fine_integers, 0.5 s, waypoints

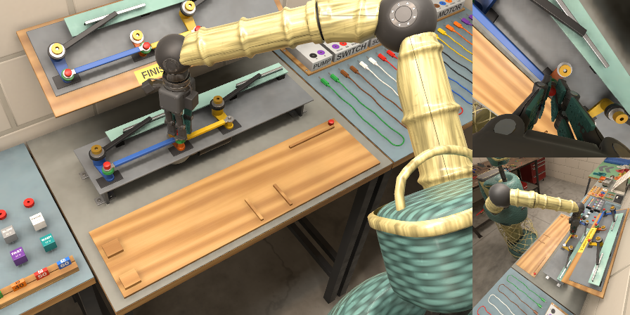R 807 -78 152, 0 0 -100, 42 -91 0, 12. Camera -17 416 1120, 51 -42 -75, -61 -79 3
80652,-7826,15191,-30646,-6791,-45,1195

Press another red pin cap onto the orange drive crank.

80669,-7820,14173,-30651,-6790,-41,0
